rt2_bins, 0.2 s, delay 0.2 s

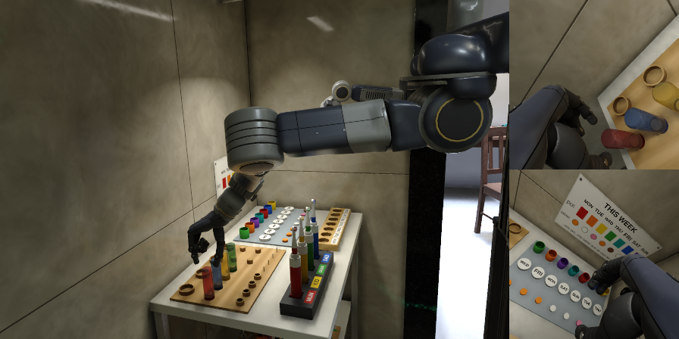R 441 -419 304, 0 0 -100, 100 -1 0, 50, tips 15 15 124, 23 79 125, 7 79 125, -10 40 66, -21 39 60. L 601 103 115, 0 24 -97, -100 0 0, 25, tips 15 -19 124, 15 -74 125, 6 -43 74, -10 -40 66, -22 -39 59. Base. Camera 154 843 545, 36 -90 -23, -93 -36 -6

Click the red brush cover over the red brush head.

0 128 128 128 128 128 128 123 128 128 128 128 128 128 128 128 128 128 128 128 128 128 128 128 128 124 128 128 128 192 127 126 128 128 130 128 128 128 128 128 128 128 128 128 128 128 128 128
